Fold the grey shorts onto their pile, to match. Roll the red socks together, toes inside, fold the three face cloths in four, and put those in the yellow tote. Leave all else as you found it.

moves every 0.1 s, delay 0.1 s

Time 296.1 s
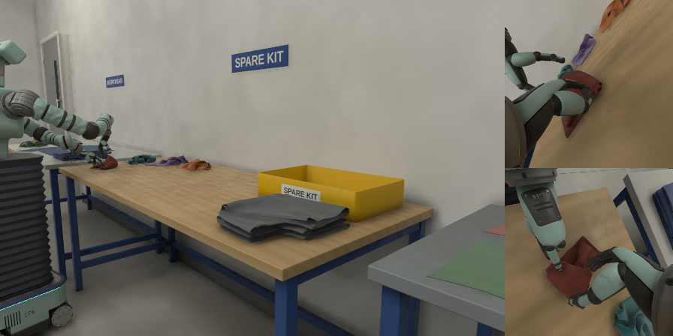C509 R282561783543587474426550546060t513503605i518576605m503576605e290522715 L269578766514598513428519433000t528435579i524407602m505467553e185531788

R504497498509500514500
R504498497509500514500
R505498497509500514500 Li501502500
R506498496509500514500e499512489
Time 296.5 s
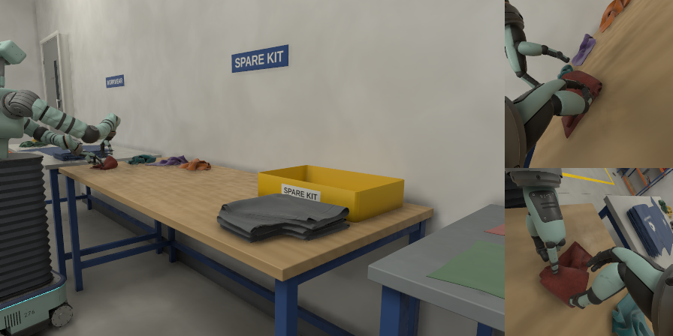C509 R284561783520597488418523552060t513503605i518576605m503576605e293526708 L269578766514598513428519433000t528435579i524407602m505467553e185531788

R506499495508500513500e498512489
R506499495508500513500
R507499495509500514500
R507499495509500514500
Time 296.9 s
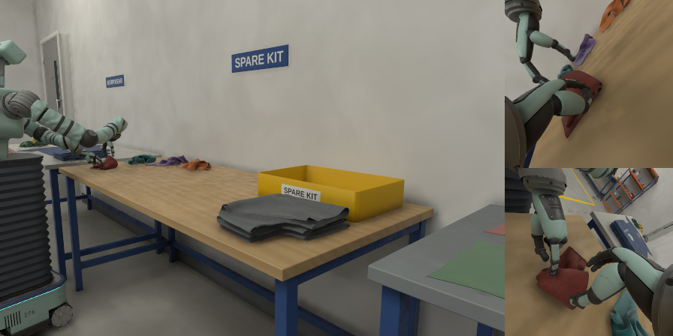C509 R286561781502600499415502553060t513503605i518576605m503576605e293531702 L269578766514598513428519433000t528435579i525408602m505467553e185531788

R507499494509500514500
R507499494508500513500
R506499495507500510500 Li499500501
R503499496505500507500
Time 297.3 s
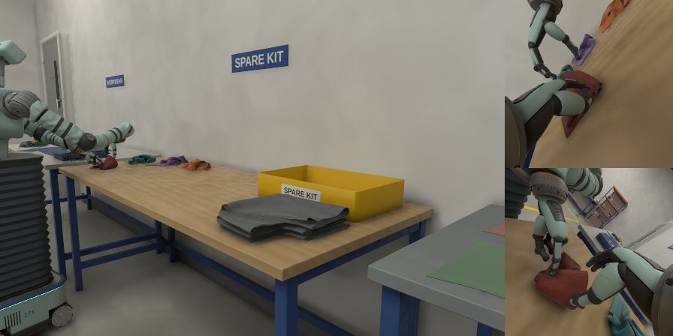C509 R290561779478597514418475551060t513503605i518576605m503576605e292534698 L269578765514598513428519433000t528435579i525408602m505467553e185531788

R501499498
hold
R498498500500500500500
hold
Li500501500
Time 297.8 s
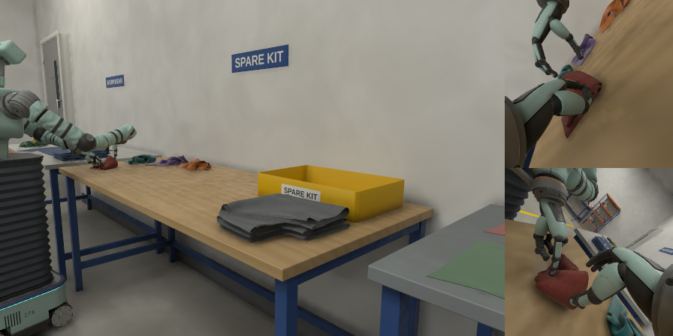C509 R290561779474595517419469550060t513503605i518576605m503576605e292535697 L269578765514598513428519433000t528435579i524408602m505467553e185531788

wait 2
R498500500501499502500t500496500i500504500m500504500
R497503500502498504500t500494500i500506500m500506500
R497505501504497506500
R497507501505496508500
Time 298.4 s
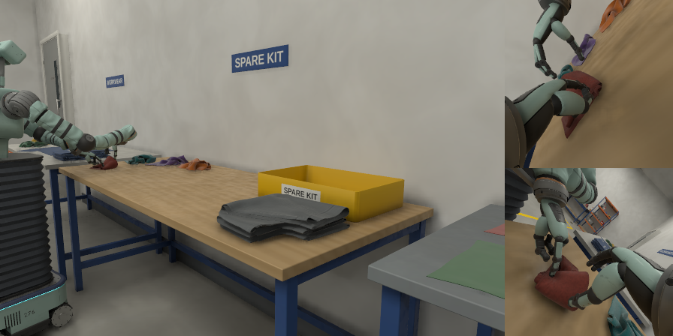C509 R290562779471594518420466549067t513499605i518579605m503579605e291536698 L269578765514598513428519433000t528435579i524408602m505467553e185531788

R497508500505497509500
R498508500505499509500
R498509499505500509500
R498509499506500509500
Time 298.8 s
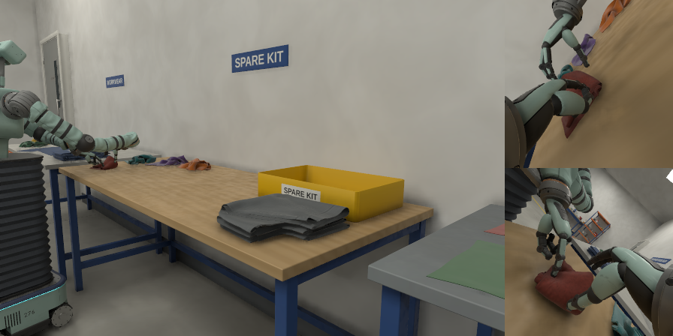C509 R289565780459588523423453543072t513497605i518581605m503581605e289536700 L269578766514598513428519433000t528435579i524408602m505467553e185531788

R499509499506500509500
R499509500505501509500
R499507500504500507500 Li500501500
R499504499503500505500
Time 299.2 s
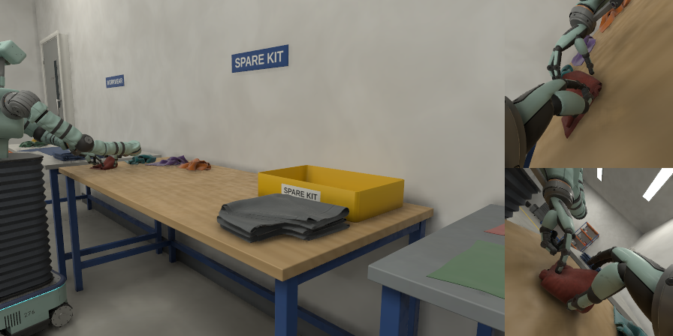C509 R288570780445578531432437538072t513497605i518581605m503582605e287537704 L269578765514598513428519433000t528435579i524408602m505467553e185531788

hold
R498499500
hold
Li501500500
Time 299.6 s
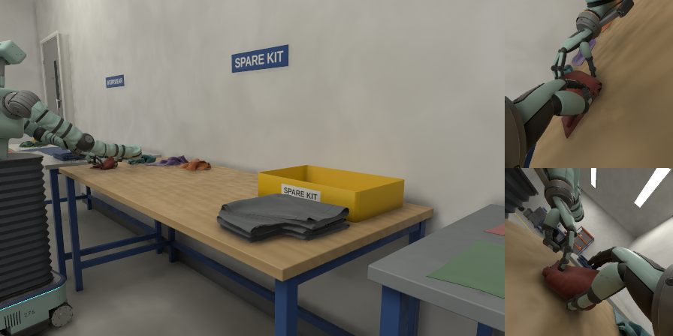C509 R288572780442574533435433536072t513497605i518581605m503582605e286535706 L269578765514598513428519433000t528435579i524408602m505467553e185531788

Rt500502500i500497500m500497500
R498499499499500498500t500508500i500495500m500495500
R497501500498500496500t500509500i500495500m500495500
R495503501496500493500t500504500i500495500m500495500
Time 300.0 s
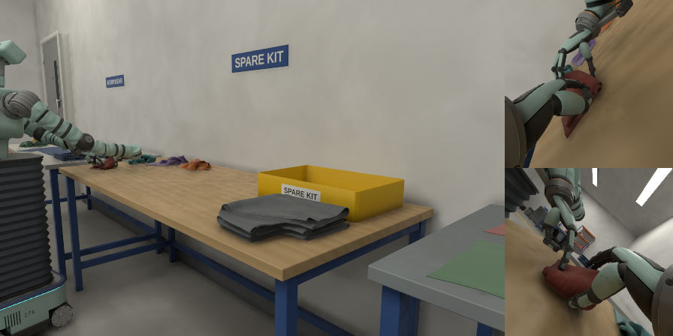C509 R288572780442575532434434536067t513499605i518579605m503579605e286536706 L269578766514598513428519433000t528435579i525408602m505467553e185531788

R494504502495500491500t500503500i500495500m500495500 Li499501500
R494504501494500490500t500502500i500498500m500499500
R495503501494500490500t500508500i500496500m500498500
R496502501495500490500t500513499i500493500m500496500
